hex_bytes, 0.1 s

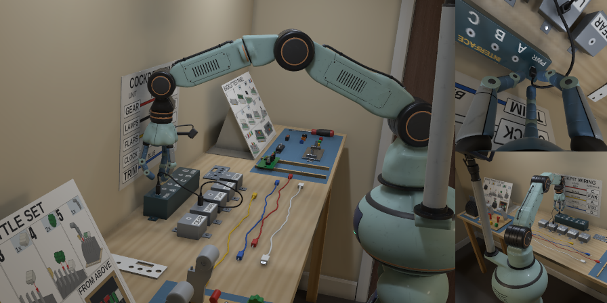R -149 520 1480, 0 100 -1, -22 -1 -98, 23, tips 0 -19 147, 17 10 147, -17 10 146. Base. Camera 636, 2 29 96, 100 -7 0

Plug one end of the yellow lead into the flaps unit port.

80B7897A97E37FA863D6C800800800800800800800800800800800800
